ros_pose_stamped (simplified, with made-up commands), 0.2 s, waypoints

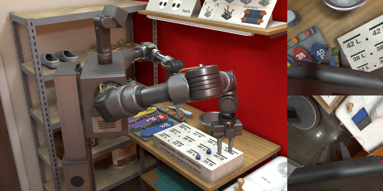R 504 -280 1025, 0 0 -100, 100 0 0, 32. L 439 376 880, 14 -2 -99, -15 -99 0, 22. Base. Camera 121 -1336 1722, 6 92 -39, 100 -8 -4
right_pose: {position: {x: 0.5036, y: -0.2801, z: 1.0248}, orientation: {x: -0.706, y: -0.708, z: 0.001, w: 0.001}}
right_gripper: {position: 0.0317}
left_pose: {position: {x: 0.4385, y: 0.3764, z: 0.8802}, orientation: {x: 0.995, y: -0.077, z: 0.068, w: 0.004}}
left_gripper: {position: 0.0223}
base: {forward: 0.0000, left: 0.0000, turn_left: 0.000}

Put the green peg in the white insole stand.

right_pose: {position: {x: 0.5035, y: -0.2800, z: 1.0248}, orientation: {x: -0.706, y: -0.708, z: 0.001, w: 0.001}}
left_pose: {position: {x: 0.4534, y: 0.3234, z: 0.8791}, orientation: {x: 0.990, y: -0.120, z: 0.071, w: 0.010}}
left_gripper: {position: 0.0144}
